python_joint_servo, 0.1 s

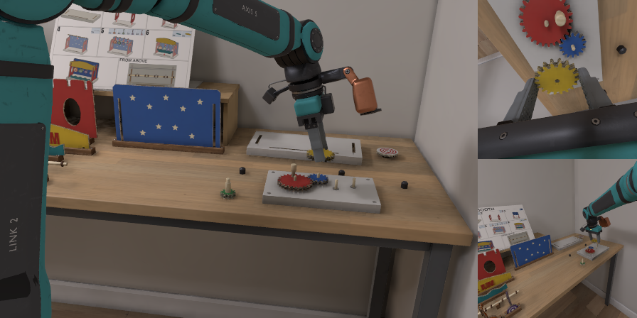R joints 22 5 103 -16 65 69, 653 -300 887, 3 -29 -96, 100 9 0, 57. Camera -252 -441 1210, 88 31 -36, 34 -94 2
arm.servo_j([0.384, 0.079, 1.803, -0.283, 1.131, 1.198])
arm.gripper.move(0.057)

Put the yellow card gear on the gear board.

arm.servo_j([0.430, 0.114, 1.767, -0.291, 1.126, 1.194])
arm.gripper.move(0.049)
